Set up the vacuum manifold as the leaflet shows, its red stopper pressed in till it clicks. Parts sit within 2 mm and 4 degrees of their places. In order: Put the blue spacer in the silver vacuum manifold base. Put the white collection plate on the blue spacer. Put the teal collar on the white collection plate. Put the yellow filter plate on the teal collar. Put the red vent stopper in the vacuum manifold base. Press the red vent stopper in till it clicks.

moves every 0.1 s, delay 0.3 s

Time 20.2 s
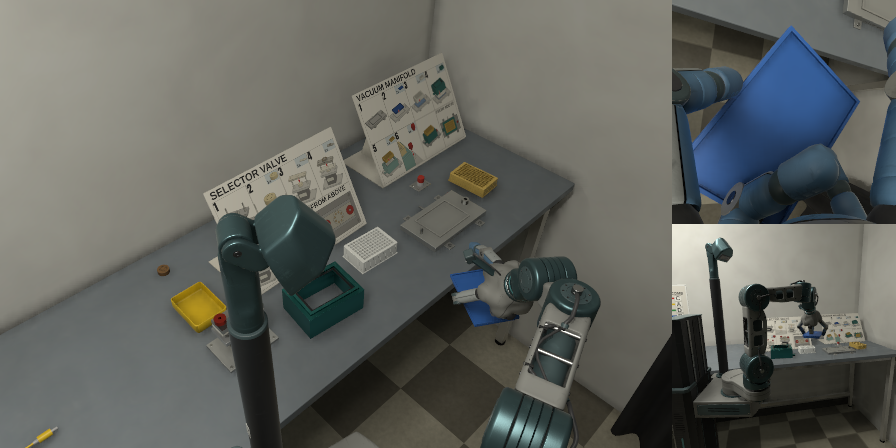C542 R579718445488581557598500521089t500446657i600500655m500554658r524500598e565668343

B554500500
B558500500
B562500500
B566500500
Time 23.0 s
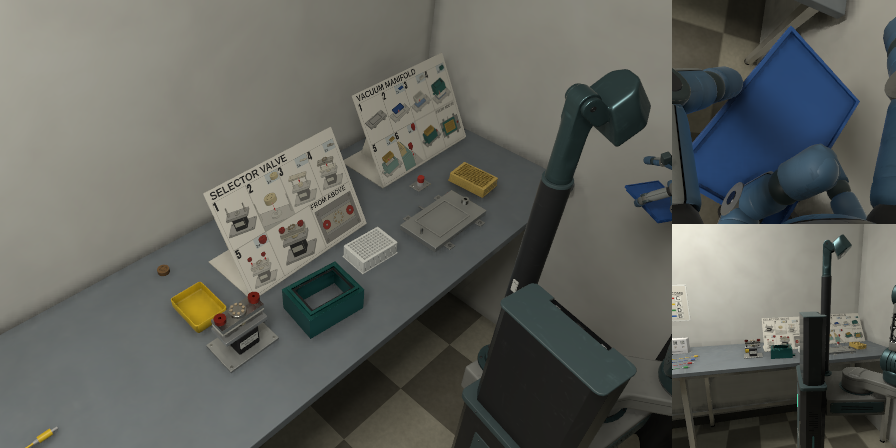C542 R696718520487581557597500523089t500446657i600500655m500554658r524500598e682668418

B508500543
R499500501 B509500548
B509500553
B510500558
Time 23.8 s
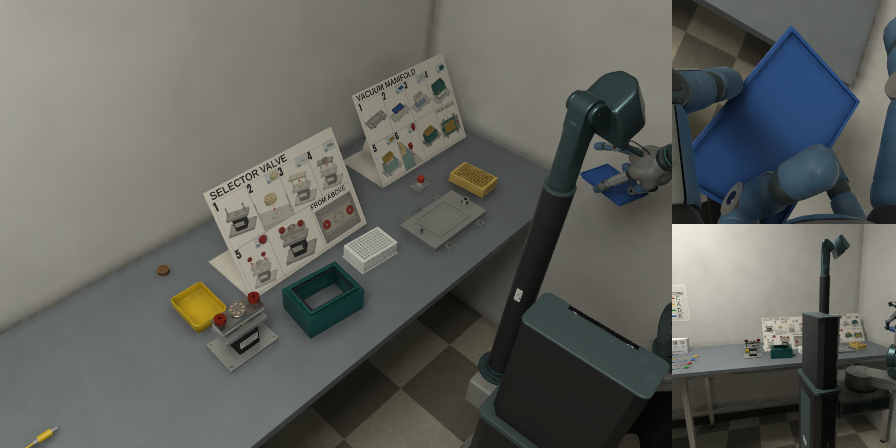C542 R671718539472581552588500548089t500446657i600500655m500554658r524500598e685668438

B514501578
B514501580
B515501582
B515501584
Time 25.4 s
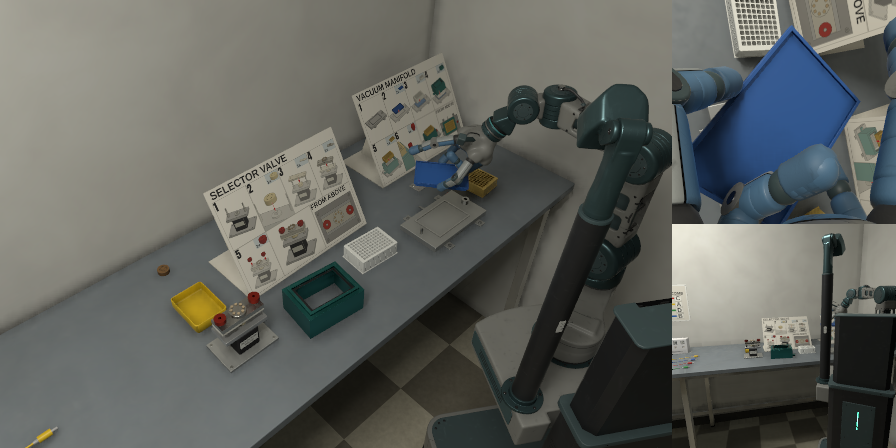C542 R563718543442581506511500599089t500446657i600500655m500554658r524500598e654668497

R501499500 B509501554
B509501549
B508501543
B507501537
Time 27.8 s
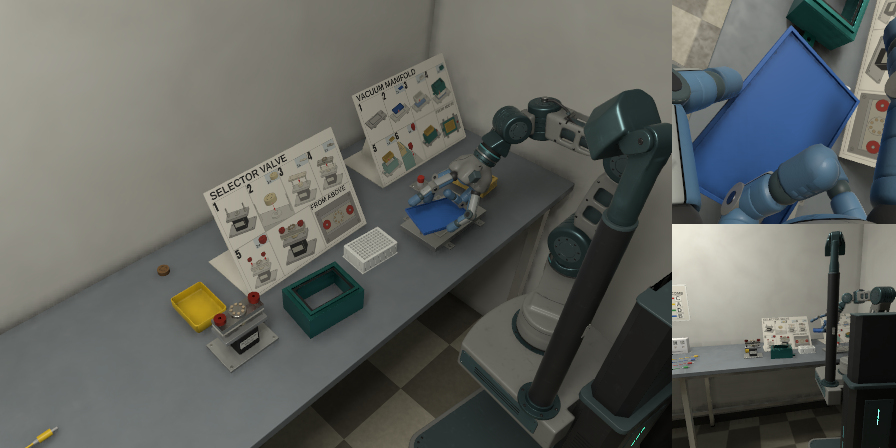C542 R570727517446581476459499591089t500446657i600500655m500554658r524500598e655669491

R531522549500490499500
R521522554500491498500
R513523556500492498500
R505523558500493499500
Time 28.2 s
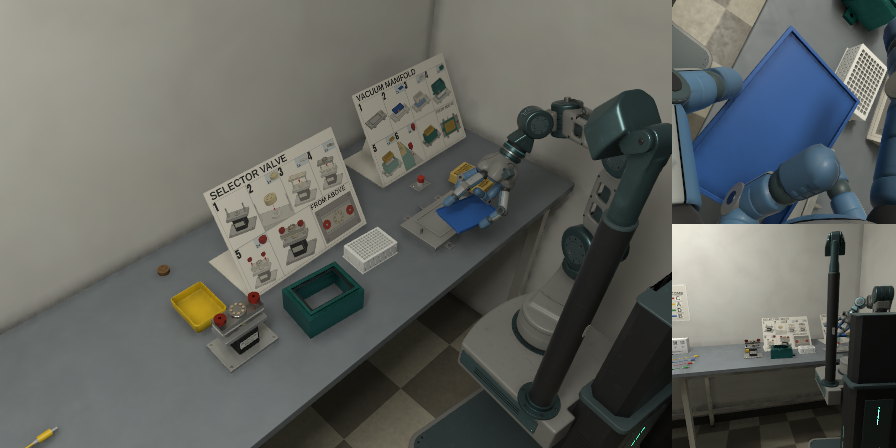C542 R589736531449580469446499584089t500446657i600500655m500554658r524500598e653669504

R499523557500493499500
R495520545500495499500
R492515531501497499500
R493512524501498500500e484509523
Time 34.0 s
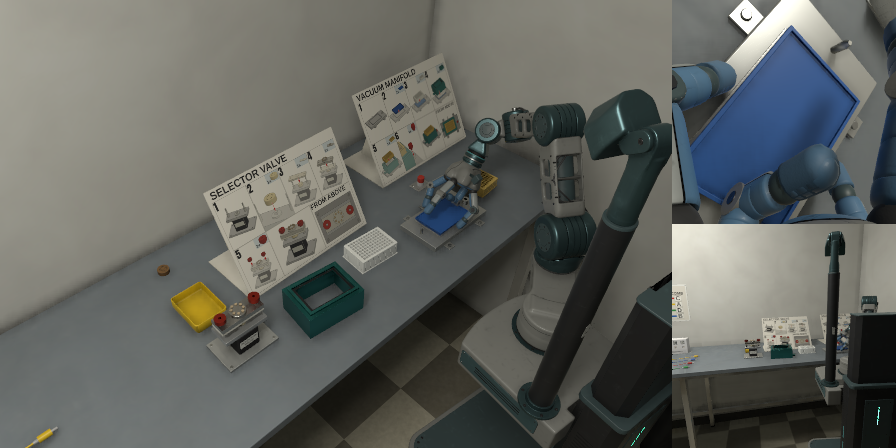C542 R579768565457580459432500573103t500440657i600500655m500562658r524500598e632680543

R481473479499519501500
R473474472499527501500
R471478468499531502500
R470482467500532502500
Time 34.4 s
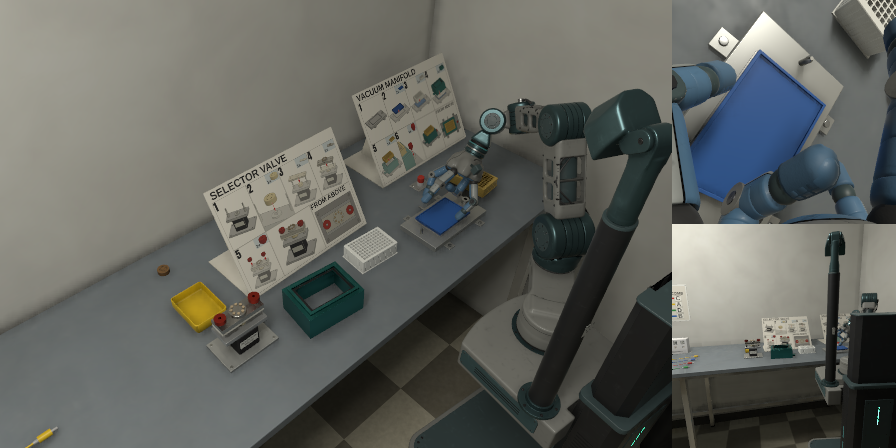C542 R574756561451580467444500583103t500440657i600500655m500562658r524500598e633674531

R470486467500533501500
R469488467500532501500e519506435
R468490468500532501500e530515452
R469492469500531501500e539520481
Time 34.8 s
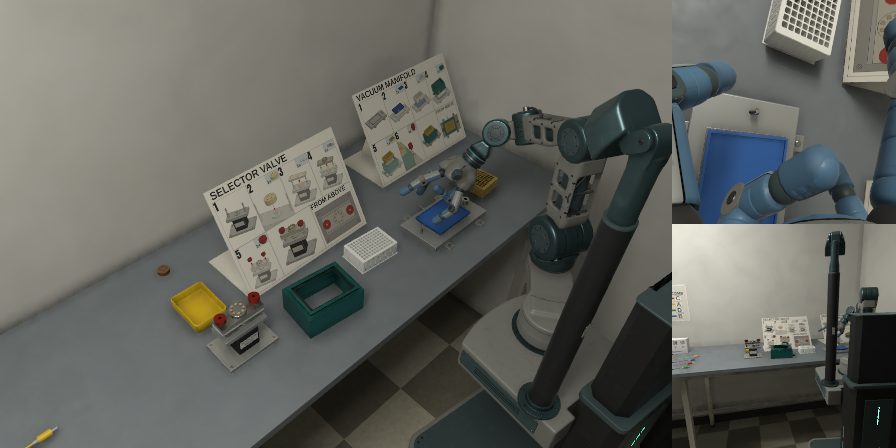C542 R561748548440579493488500599103t500440657i600500655m500562658r524500598e636668502

R474494474501526502500e535515517
R479496481501521502500e518506541
R482497484501519501500e496501548
R478499482501520500500e470497546
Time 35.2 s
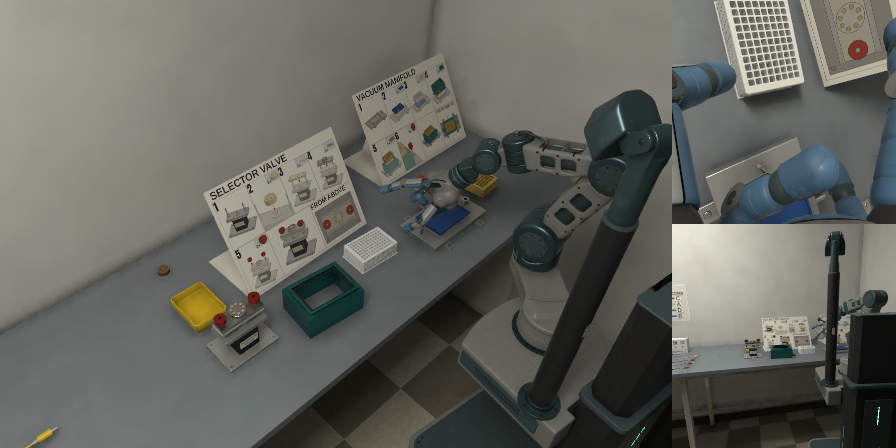C542 R548745536441578519531500595103t500440657i600500655m500562658r524500598e649675493

R470502477501525500500e436487535
R468505475502527500500e417480509
R472508480503522500500e427483488
R482511488502515500500e450492481
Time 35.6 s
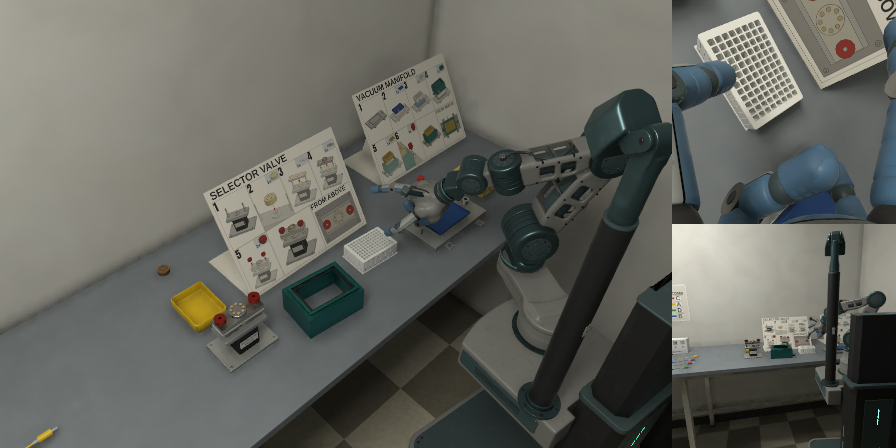C542 R539745529449578537559501580103t500440657i600500655m500562658r524500598e639673511

R490510496501508500500
R495508500
R498504501
R499502500500500500500
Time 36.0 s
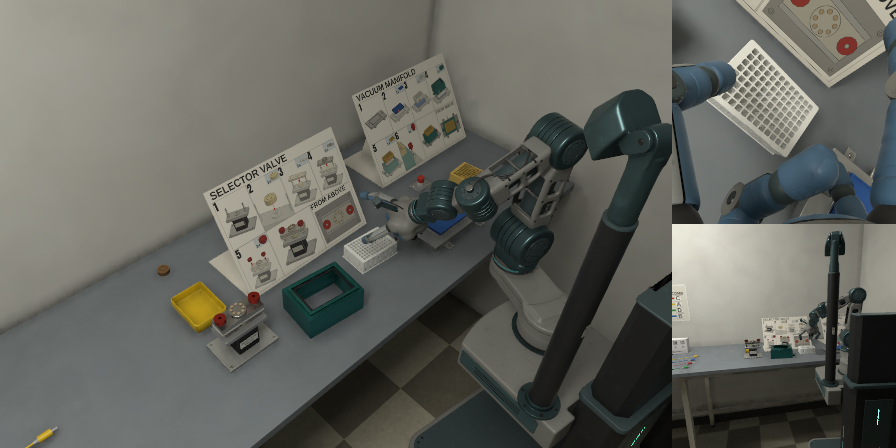C542 R531749523459577549577500564103t500440657i600500655m500562658r524500598e616668506

R500501500
hold
hold
hold
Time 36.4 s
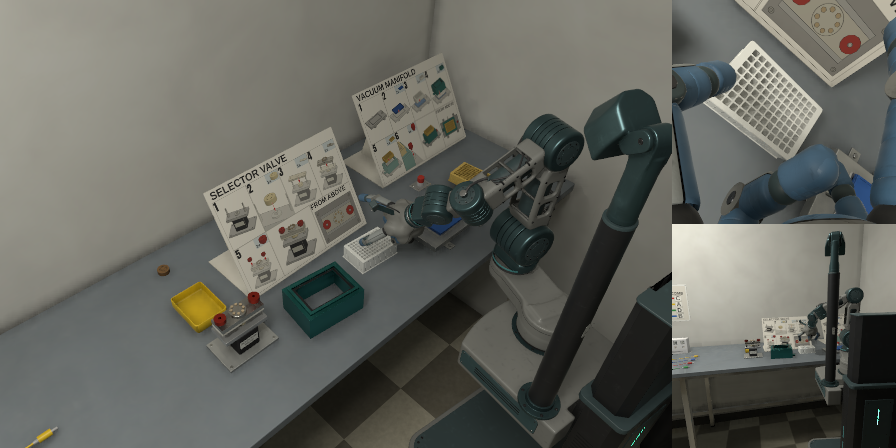C542 R530750524460577550578500563103t500440657i600500655m500562658r524500598e615668505

Rt500481500m500513500
hold
Rm500512500
Rm500509500
hold
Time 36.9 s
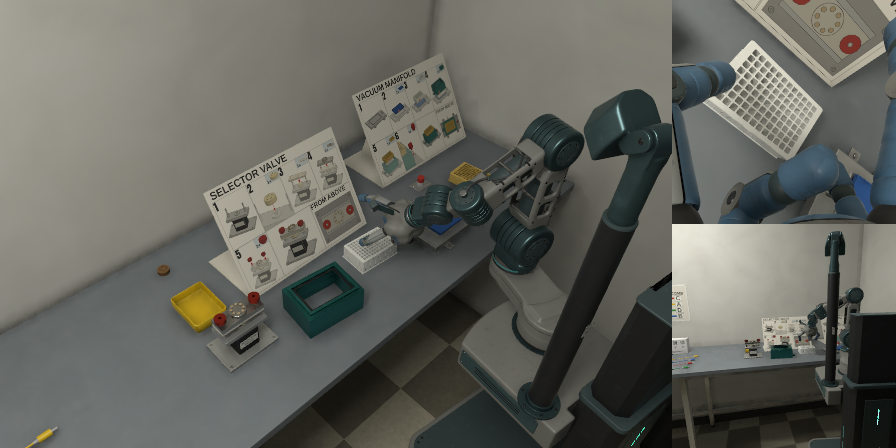C542 R530750524460577550577500563117t500431658i600500655m500567658r524500598e615668505

hold
Rm500501499
hold
hold
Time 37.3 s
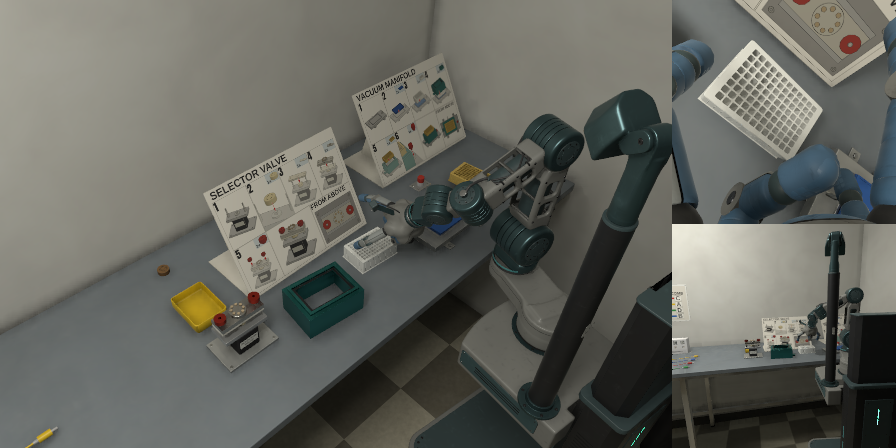C542 R530750524460577550577500563138t500421657i600500655m500579658r524500598e615668505

R498508503
R495518506500500501500
R492526509
R492530510
R493529509
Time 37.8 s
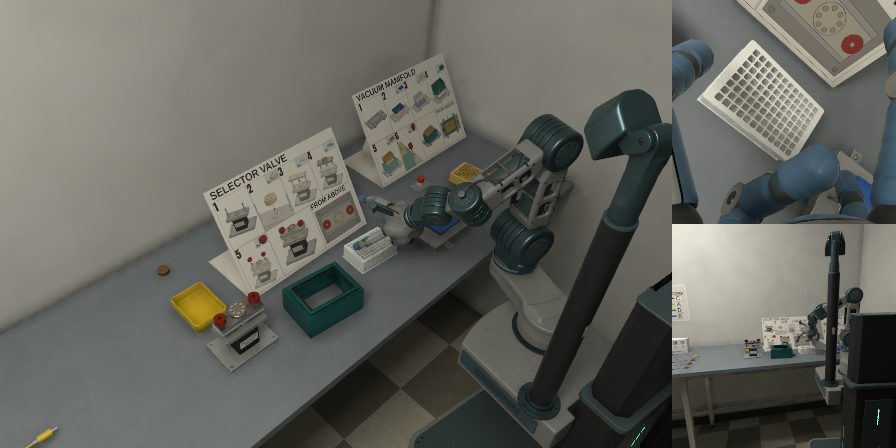C542 R529753525459576550578500563138t500421657i600500655m500578657r524500598e613668504

R494525508
R496518506
R497511504
R498507502e496504500
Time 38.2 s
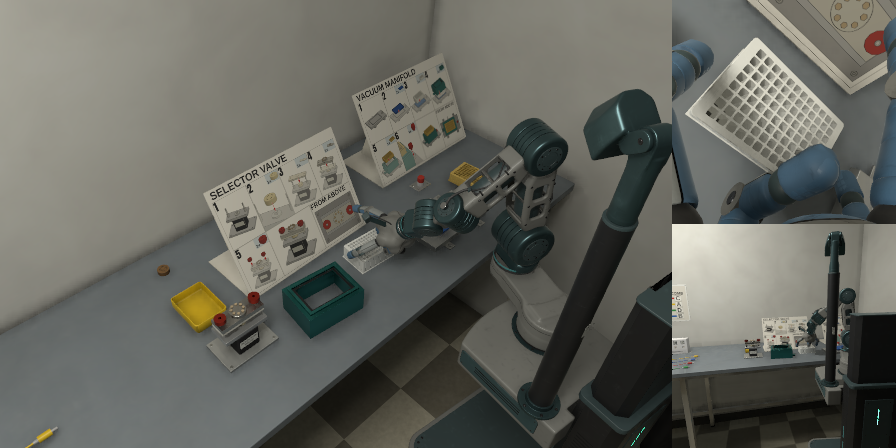C542 R526765529459576550578500563138t500421657i600500655m500578657r524500598e603669501

R499504501
hold
R500500500
hold
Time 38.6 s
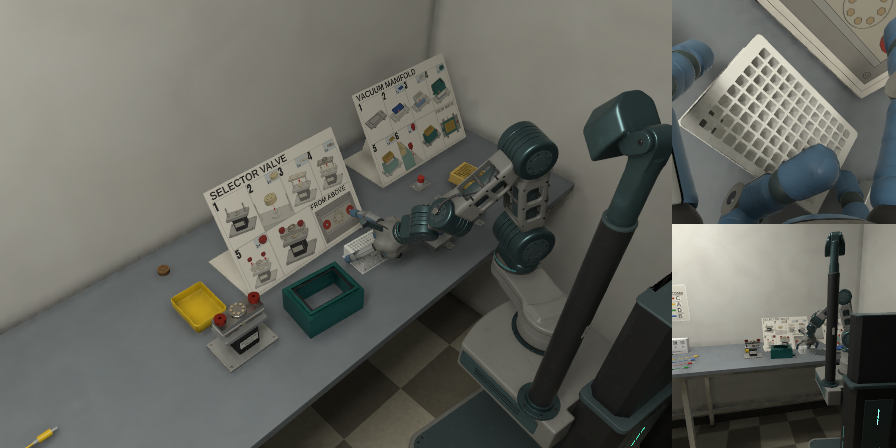C542 R525769530459576550578500563138t500421657i600500655m500578657r524500598e601670500

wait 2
Rt500510500m500490500
hold
Rt500509500
hold
Rt500504501m500495501
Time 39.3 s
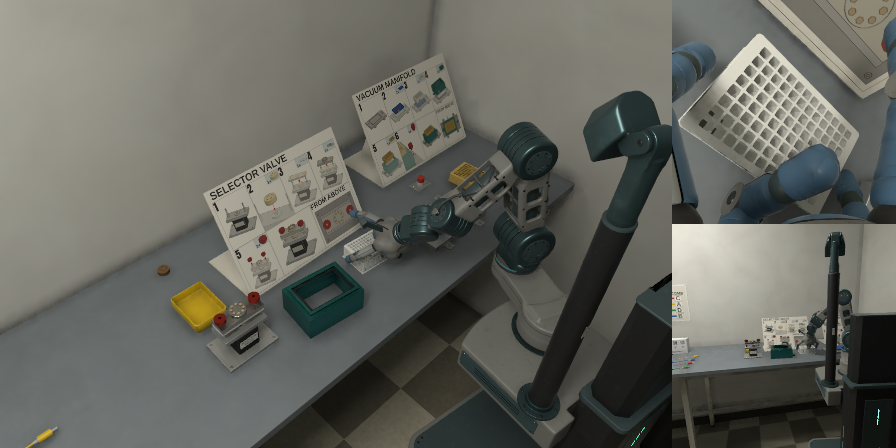C542 R525769530459576550577500563125t500428657i600500655m500572657r524500598e601670500

Rt500505501m500492501
Rt500507501m500490501
Rt500507500m500488501
Rt500508500m500486501
Rt500509499m500484500
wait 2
R500493500
R500485500t500501502m500497500
R502480500t500502502m500496500
R504477501m500495500
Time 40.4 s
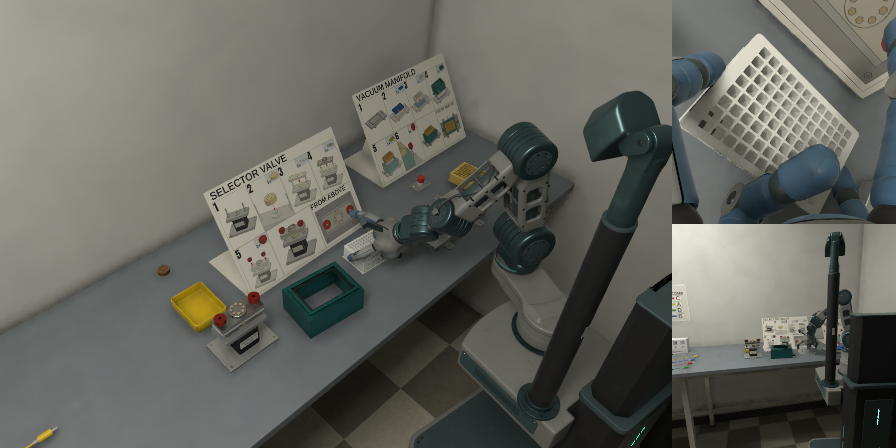C542 R525769530459576550577500563120t500431657i600500655m500570658r524500598e601670501

R514475504t500506502m500493500
R527475508t500507501m500491500
R541477511500499500500t500509499m500490500e552497513
R549480513e561498510
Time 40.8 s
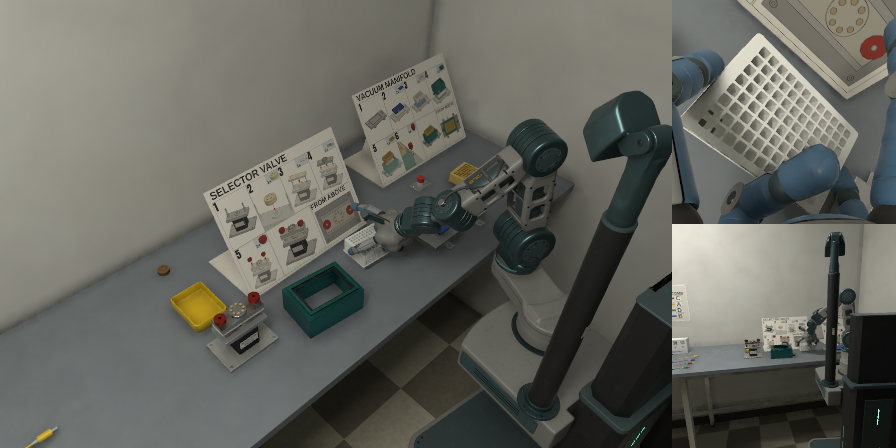C542 R526760530459576550577500563121t500430658i600500655m500570657r524500598e610669503

R555484515500499500500e566500504
R555488515499498500500t500500499m500496501e568502499
R556491516m500493501e567502490
R557493516500498499500m500491502e564503478
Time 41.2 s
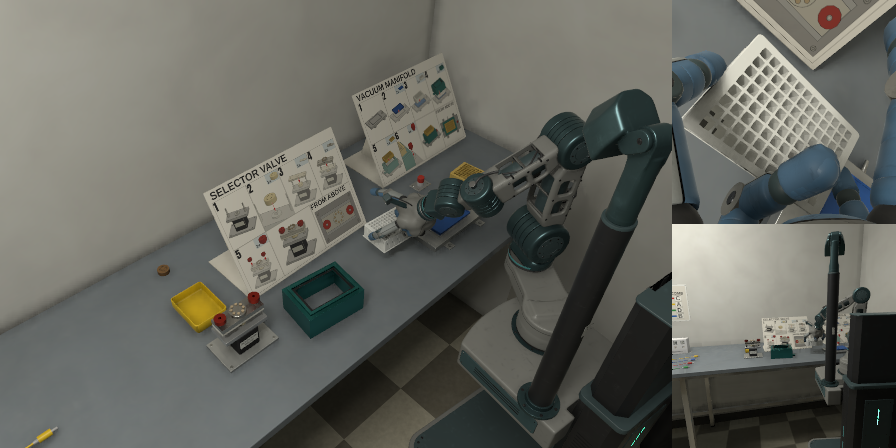C542 R544751535458576549577501564120t500432658i600500655m500571657r524500598e635668507

R557497517500498499500t500503500m500489501e559503466
R555500518500498500500t500505501m500488501e550502457
R551505520t500508502m500488500e534501453
R544509520499499500500e515499456
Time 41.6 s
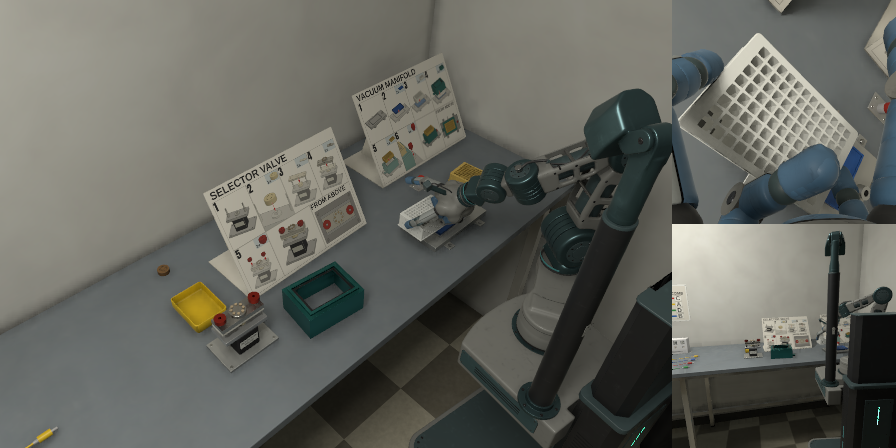C542 R568747542457576548575500567121t500429657i600500655m500569658r524500598e663669499

R529512516499499500500e499497471
R513512511t500504500m500500499e491497488
R502512507t500505499e488498500
R498510505t500507498m500499498e489498504
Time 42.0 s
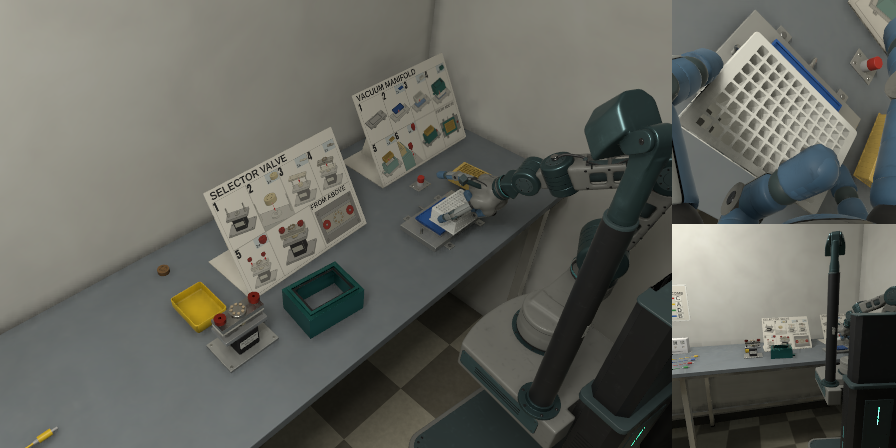C542 R588750550456576547573500568120t500429658i600500655m500568658r524500598e671669482

R498507504t500508499m500495499e491499504
R498505503m500491500e493499503
R499503501t500505501m500486501e496500502
R499502500
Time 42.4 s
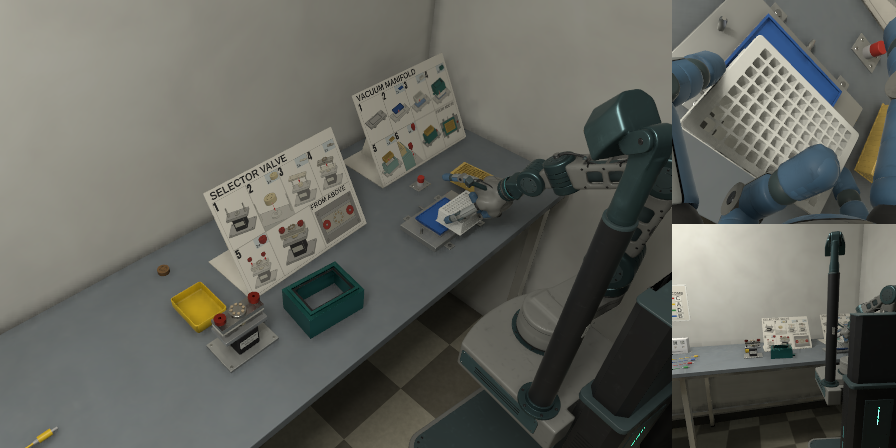C542 R589755553455576547573501568121t500432657i600500655m500573656r524500598e666668483

hold
hold
hold
R496500504
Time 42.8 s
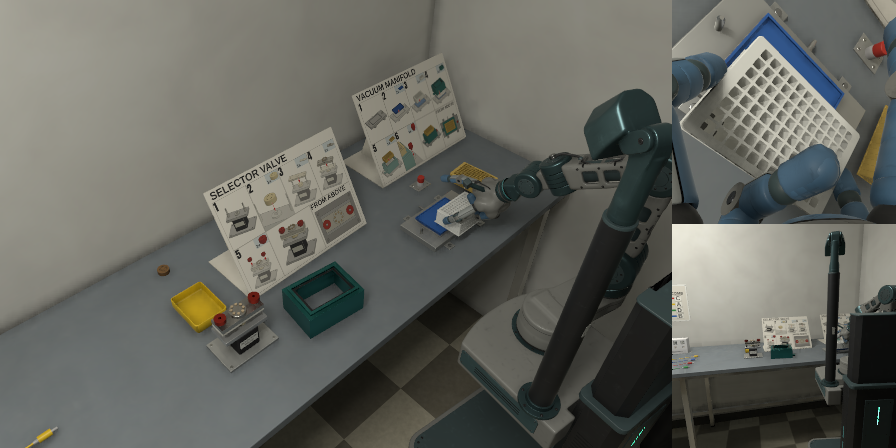C542 R589756553455576547573501568120t500432657i600500655m500571657r524500598e665668483

R491501509
R486501514500499500500
R483501516
R484502515
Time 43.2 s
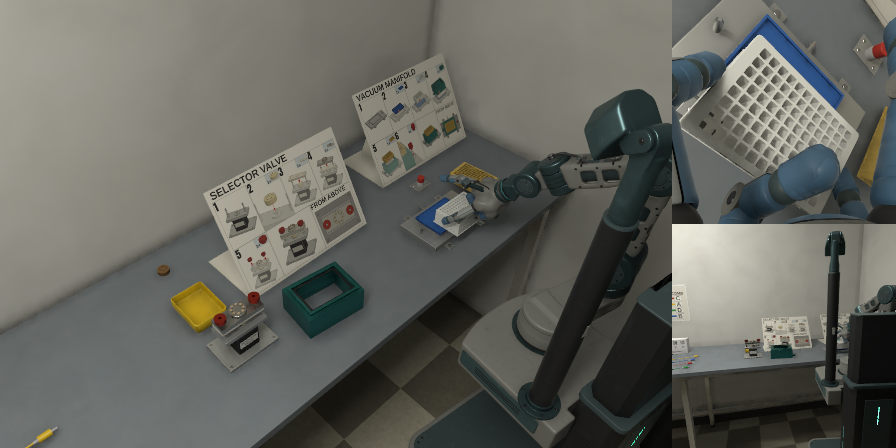C542 R587756555455576547573501568120t500431657i600500655m500571657r524500598e663668485

R486503513
R490503510501500500500
R493503506
R496502503
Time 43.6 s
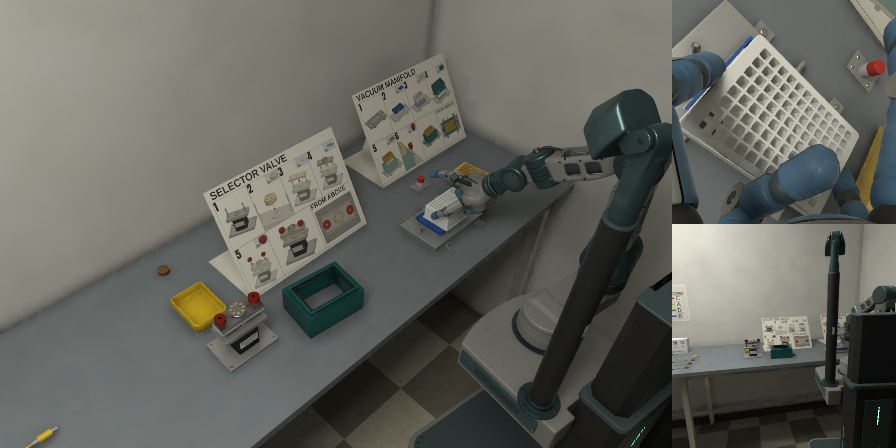C542 R581757561455577546572501569120t500431657i600500655m500571657r524500598e656668492

R499502501
hold
hold
R500500500
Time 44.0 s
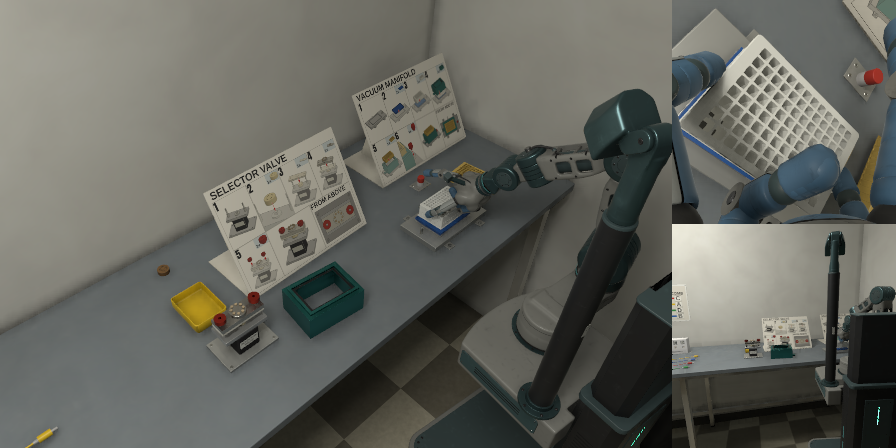C542 R579759563455576547572500569120t500431657i600500655m500571657r524500598e654669494

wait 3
R500500500
R501501500
R501503500
R501504500
R500504501
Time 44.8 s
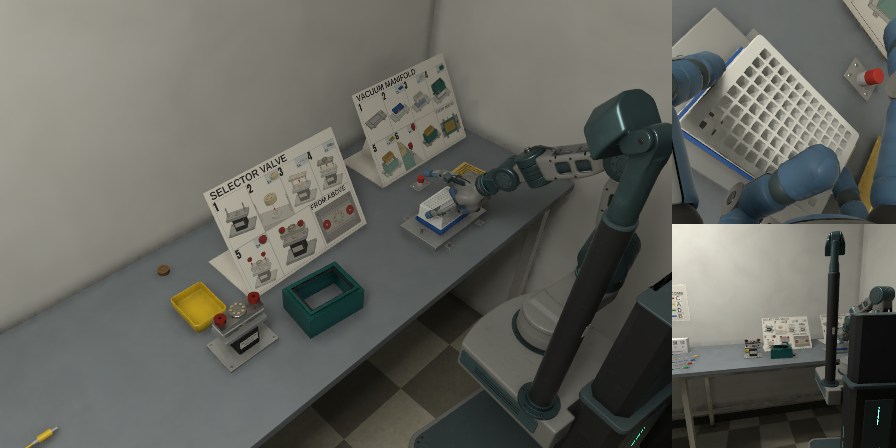C542 R579759563455576547572500569120t500431657i600500655m500571657r524500598e653669495

R500504500
R500504500
R500503500
R500501500501500501500
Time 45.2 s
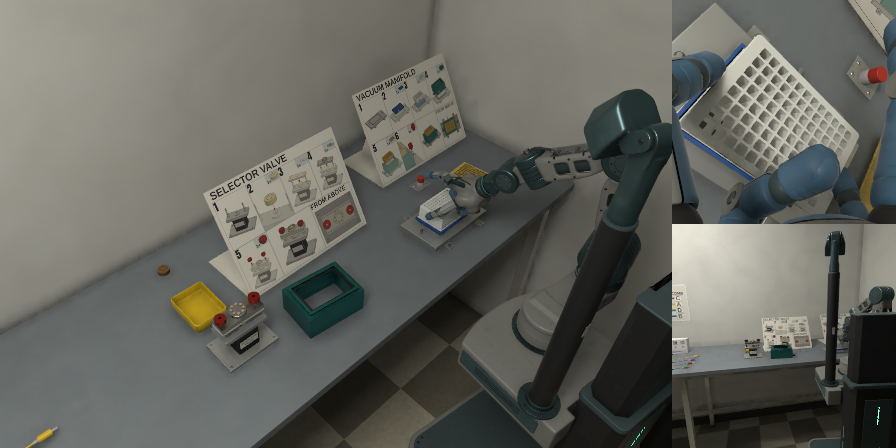C542 R579761563455576547572500569120t500431657i600500655m500571657r524500598e653669495

hold
hold
Rt500492500m500508500
Rt500486499
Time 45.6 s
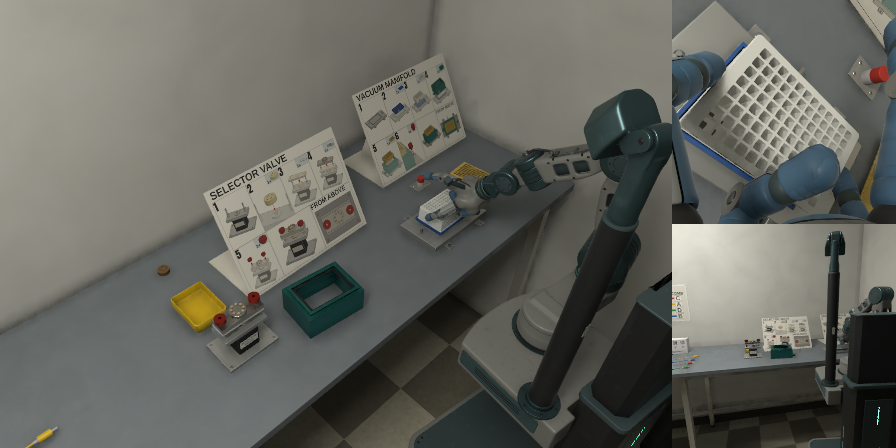C542 R579762563455575547572500569120t500431657i600500655m500571657r524500598e652669495

Rt500482498m500509500
R500501500t500495500m500507500
Rt500506501m500502501
Rt500510502
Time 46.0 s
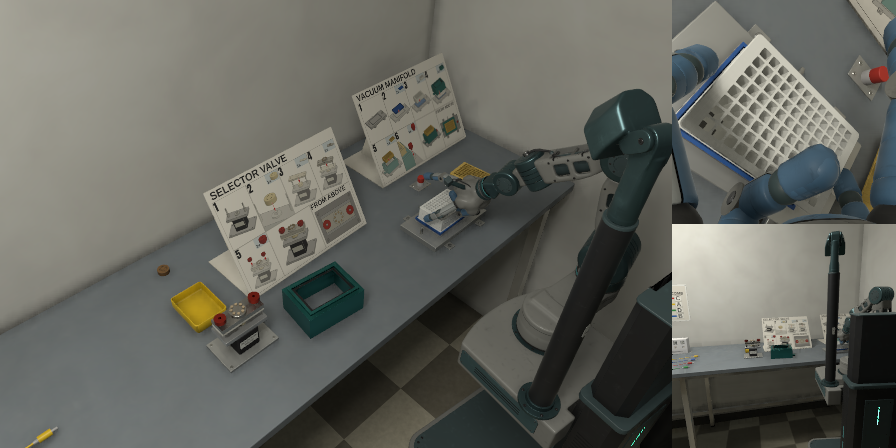C542 R579762563455575547572500569139t500419656i600500655m500577657r524500598e652669495

Rt500508501
Rm500499500
hold
hold
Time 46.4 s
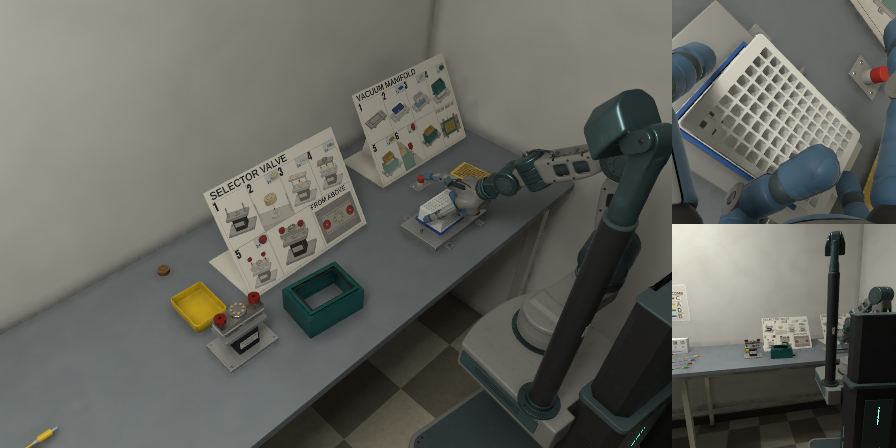C542 R579762563455575547572500569136t500425658i600500655m500580658r524500598e652669496

hold
R500488500
R499476499500499500500
R495470495499497499500
R487471489498494498500
R475470478497488497500
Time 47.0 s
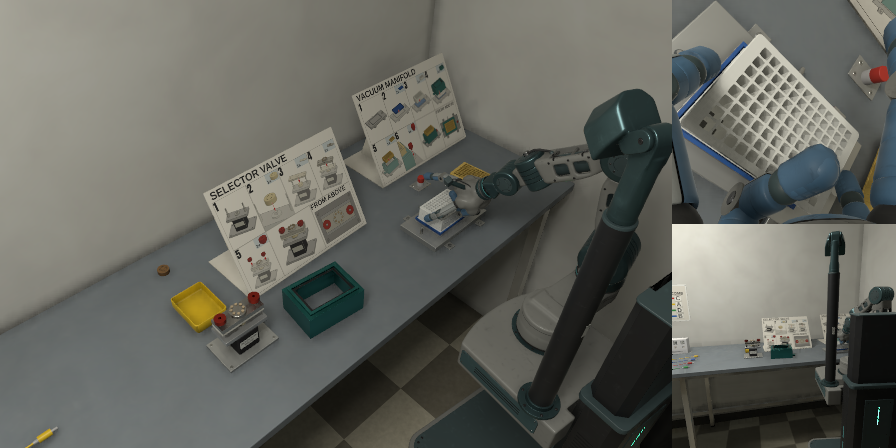C542 R579759563454575547572500569133t500427658i600500655m500579657r524500598e655668494

R464470468496482496500
R458473463496479494500
R456477461496478493500
R455481460496477493500
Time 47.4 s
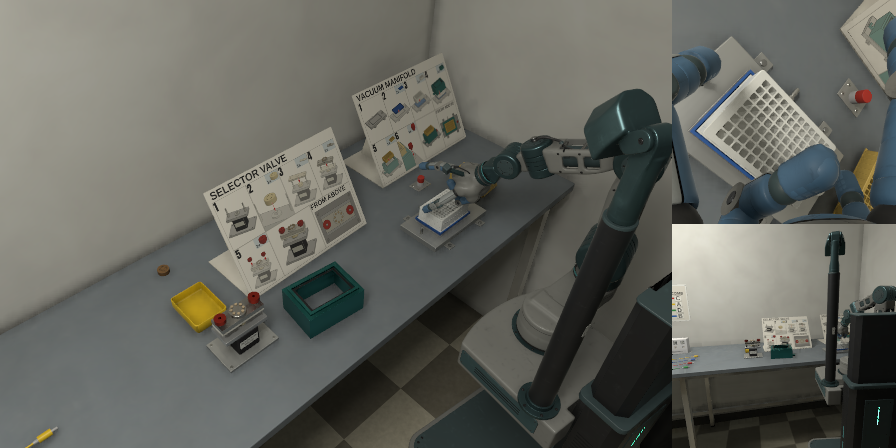C542 R571746556451578539563500578133t500427658i600500655m500579657r524500598e657668492

R454483459497477494500
R453486459498477493500
R454487459498477493500
R454489458499477493500
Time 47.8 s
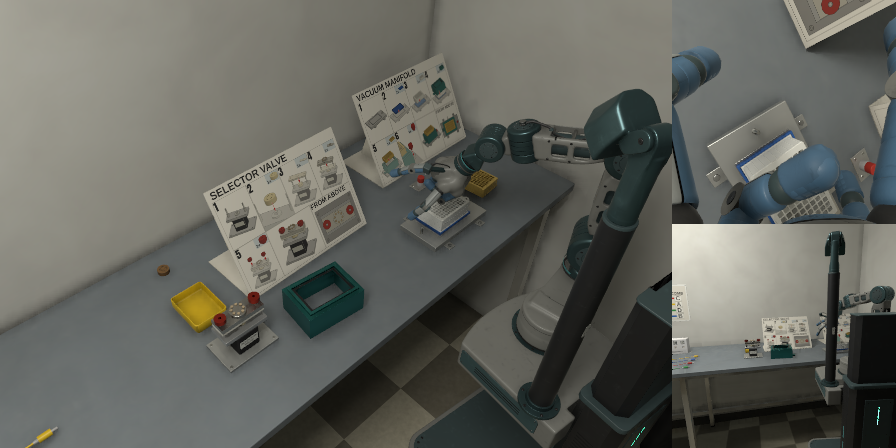C542 R553736539450585518534500594133t500427658i600500655m500579657r524500598e649668499

R453490458499477493500
R452492458500477493500e442510511
R453495458501477493500
R454497457501477493500
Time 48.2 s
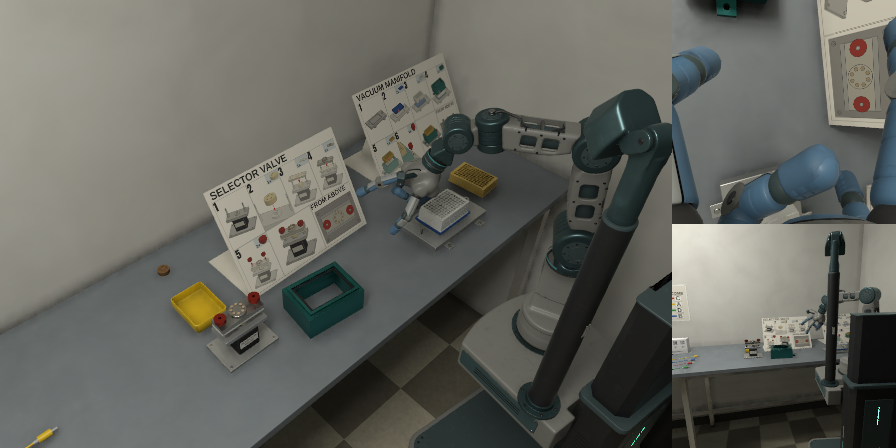C542 R533731521456590501501500600133t500427658i600500655m500579657r524500598e629669507

R452500457502477493500
R452505458503477493500
R455509459503479494500
R466513468502484496500
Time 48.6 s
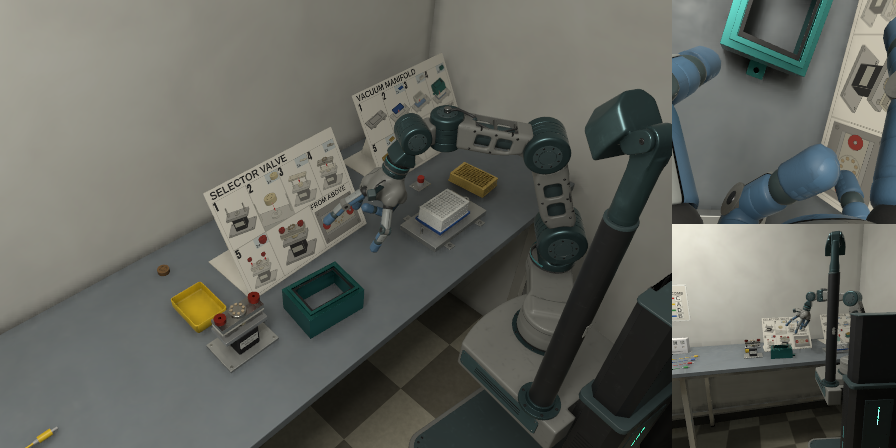C542 R513729503468594489467500594133t500427658i600500655m500579657r524500598e601675509

R478514479501490498500
R490511490501495499500
R495508496500498500500
R498506499
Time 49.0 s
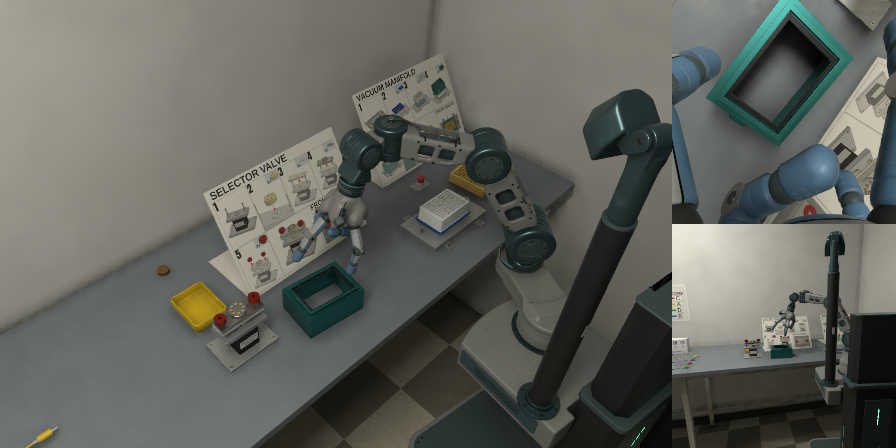C542 R497734487480597485443501582133t500427658i600500655m500579657r524500598e577679506

R500503500
hold
hold
hold
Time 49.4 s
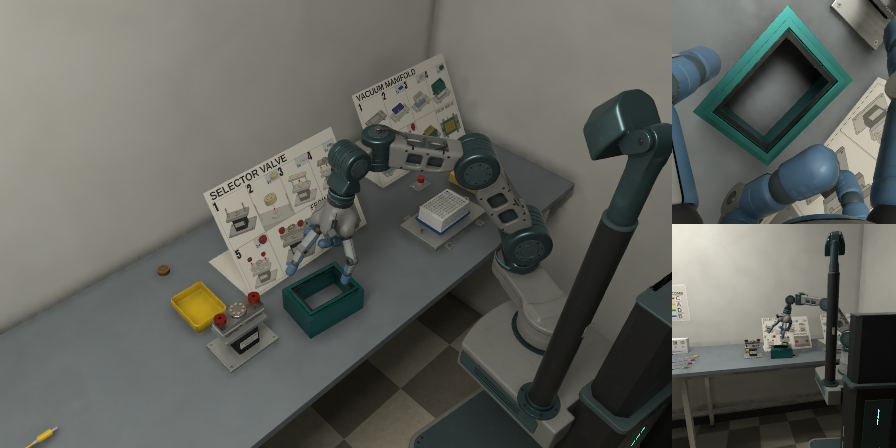C542 R495737486481597485440501580133t500427658i600500655m500579657r524500598e576681505

hold
Rt500499500i502500499m500501500r498500508
Rt500494501i508500495m500504501r480500539
Rt500487501i515500491m500510501r415500564
Rt500486501i515500491m500512500r372500543
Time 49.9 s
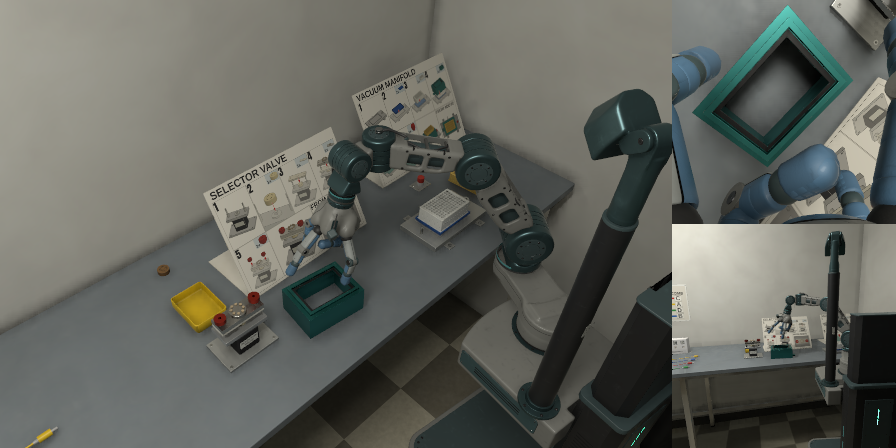C542 R495737485481597485440501580133t500427658i600500655m500579657r524500599e576681505

Rt500486499i514500490m500510499r370500506
Ri512500490m500506499
Rt500495499
Rr486500488
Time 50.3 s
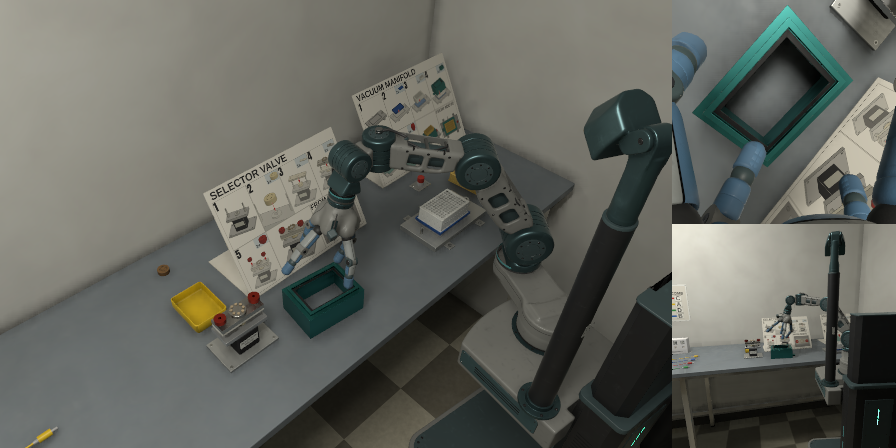C542 R495737486481597485440501580160t500411659i616500645m500591658r417500661e576681505

hold
R500502500t500511500m500494500
R500506500e499505501
R500510500t500505500e501508501
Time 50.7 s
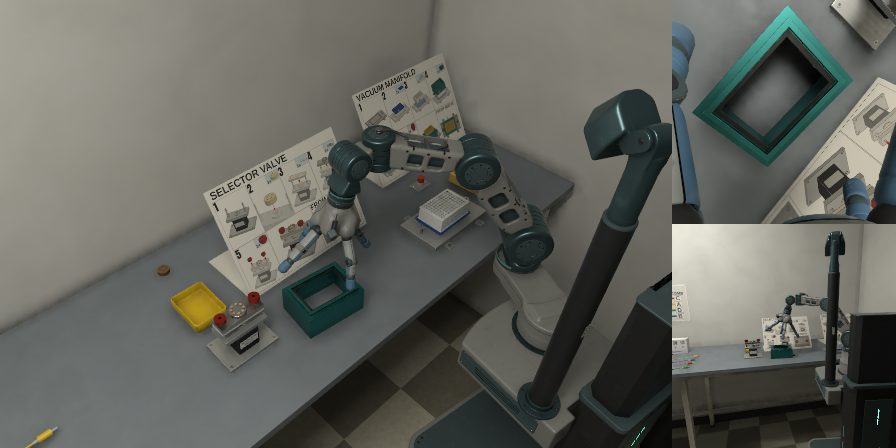C542 R495737486481597485440501580161t500406657i624500639m500594657r377500639e576681505

R499513500t500502499m500495500
R499517499m500498501
R499521499501500500500t500509501i499500501m500489503r501500501
R499525499t500501500i500500499m500497500r500500499
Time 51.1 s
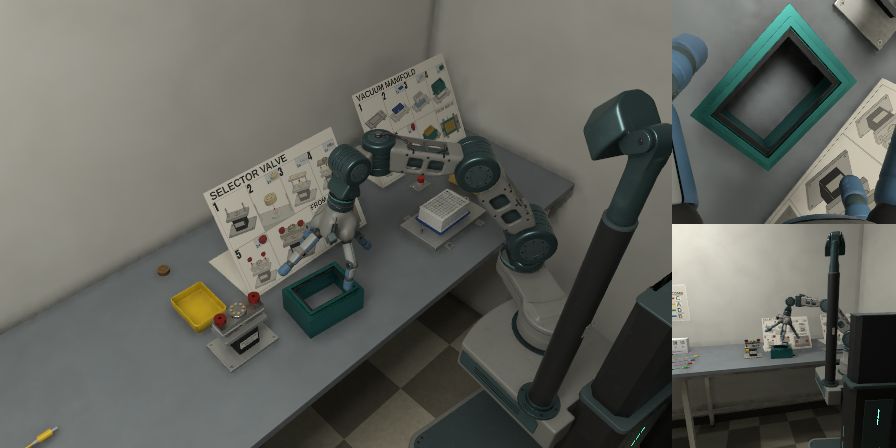C542 R495741485481597485440501580153t500415658i624500638m500587657r376500638e576683505

R498528499t500507502i499500501m500489502r501500501
R498528499t500496499i501500499m500502498r499500499
R499525499
R500520499
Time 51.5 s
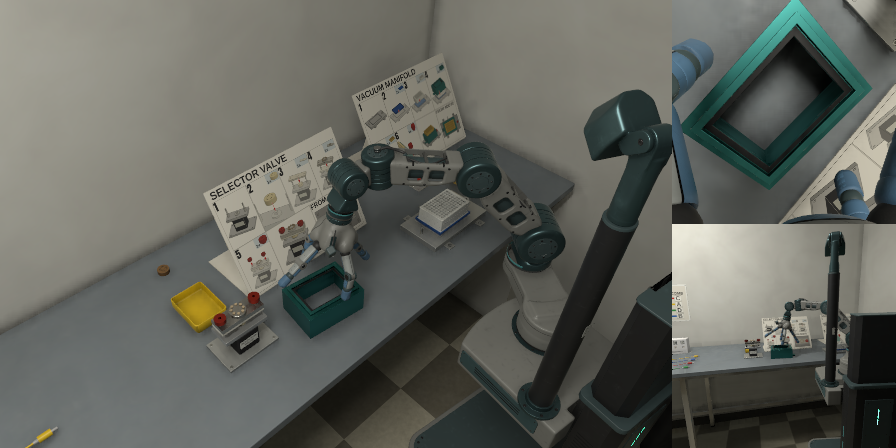C542 R494751485481597486440500580141t500420658i623500639m500580659r377500639e577687504

R500515499t500498500e501508498
R499510499
R499505500
R500503500
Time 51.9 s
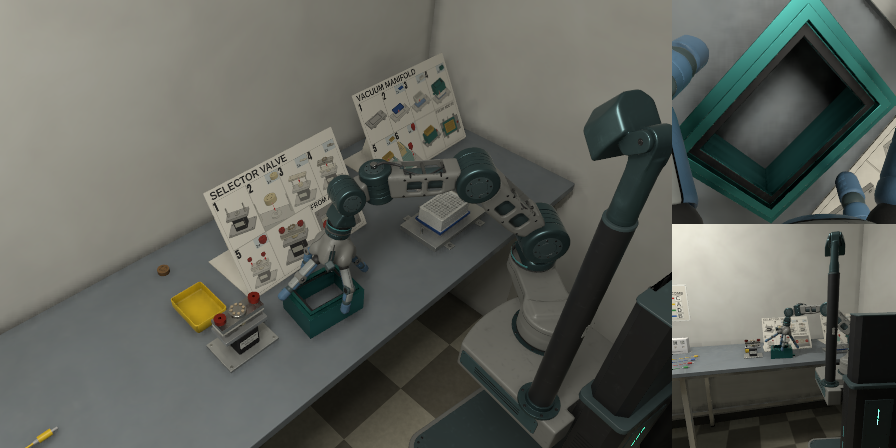C542 R494760484481597486440500580147t500417657i624500638m500582657r376500638e577690504

hold
R500500500
hold
hold
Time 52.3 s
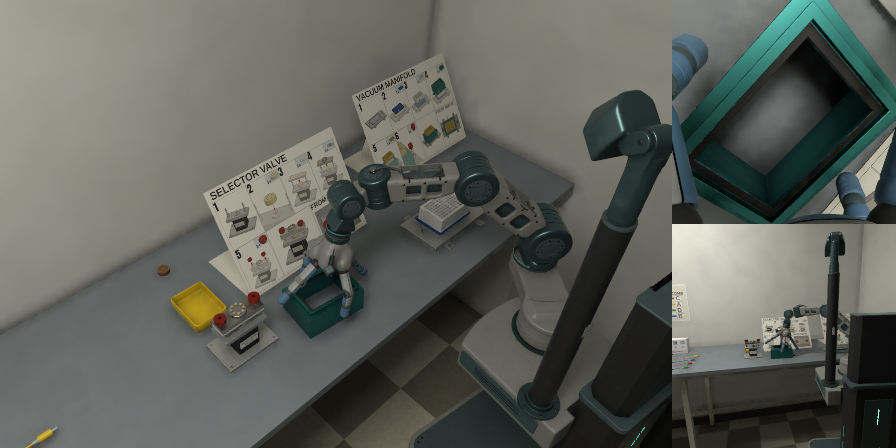C542 R494762484481597486440500580147t500417658i624500638m500583657r376500638e577691503

hold
Rt500511500m500488500
hold
Rt500511500m500488500
Rt500511500m500488500
Rt500511500m500489500
Ri498500501m500486500r502500501
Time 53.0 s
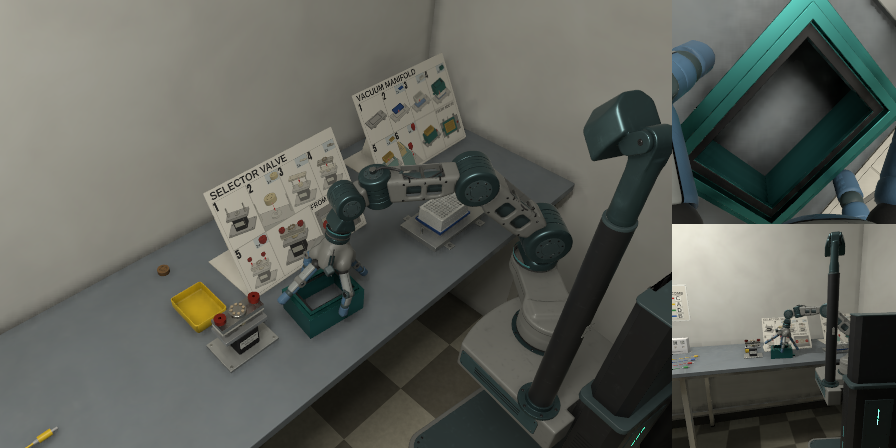C542 R493762484481597486440500580128t500426658i624500638m500573657r376500638e576691503

Rt500520499i496500504m500466497r504500504
Rt500533495i493500506m500447488r507500506
Rt500536494i493500506m500445486r507500506
Rt500538493i493500505m500443484r507500505
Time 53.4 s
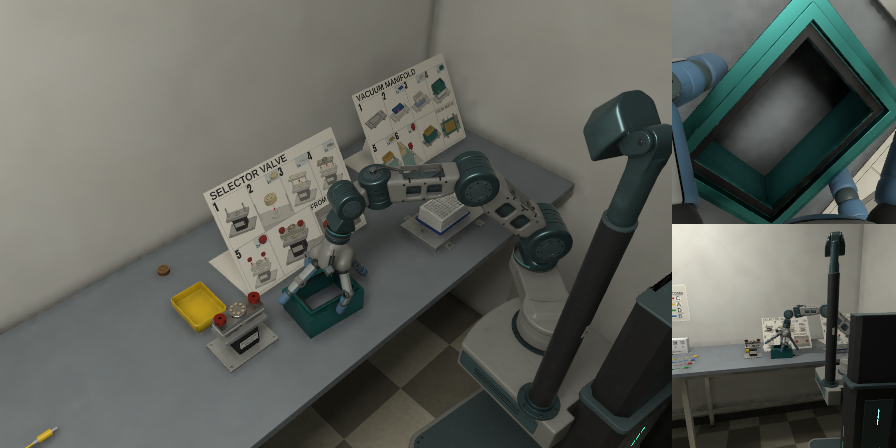C542 R493762484481597486440500580115t500433658i623500639m500567657r377500639e576691503

Ri493500505r507500505
Ri493500505m500444484r507500505
Rt500536494i493500505m500444485r507500505
R500496501t500535494i493500505m500445485r507500505
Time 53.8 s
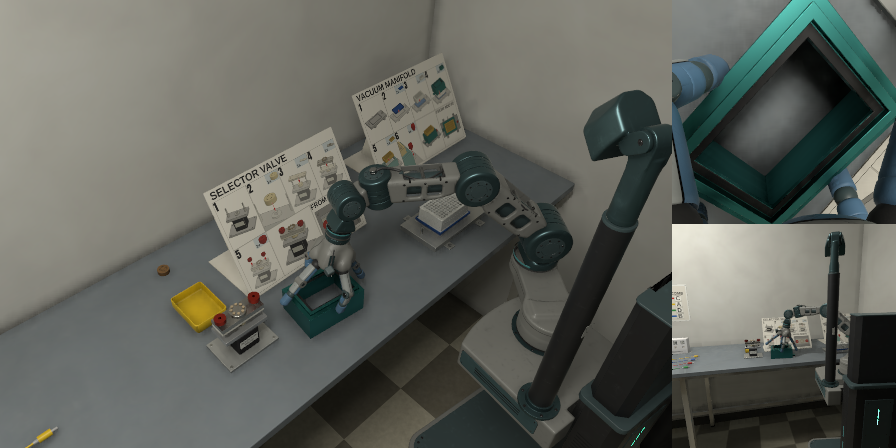C542 R493762484481597486440500580113t500434657i615500646m500566658r385500646e577691503

R500489501i493500504m500446486r507500504
R501480501500501500500i493500504r507500504
R502472501500502501500
R507468505500506501500i494500503r506500503
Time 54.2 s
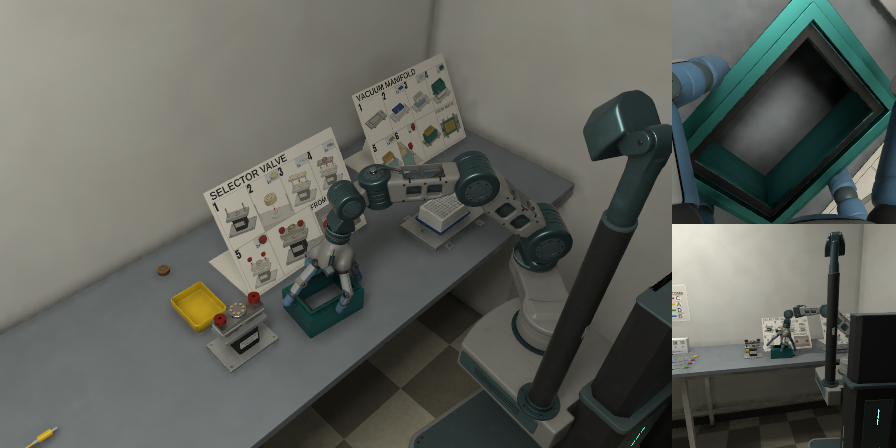C542 R493761485481597486440500580113t500435657i607500651m500566658r393500651e576691503

R514468512499513500500
R520472518499519500500
R524477521500523500500i497500501r503500501
R525480521500524500500
